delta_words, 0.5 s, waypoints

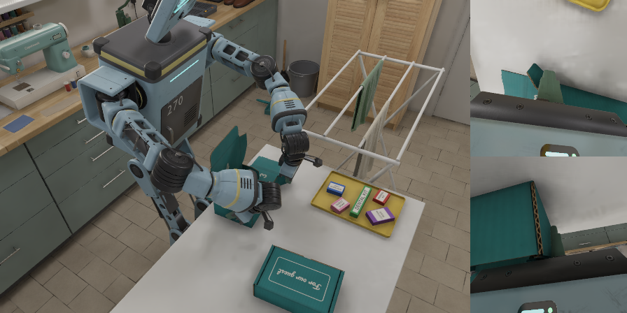R -48 970 817, -59 74 31, -47 -1 -88, 9. L 165 952 960, -3 98 19, -48 15 -86, 0. Base. Camera 998, -2 66 76, 100 4 0

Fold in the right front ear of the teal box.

R left 1 down 16 away 1 tipaway 0 close 9 L left 16 down 24 away 40 tipnear 6 ccw 1 tipleft 10
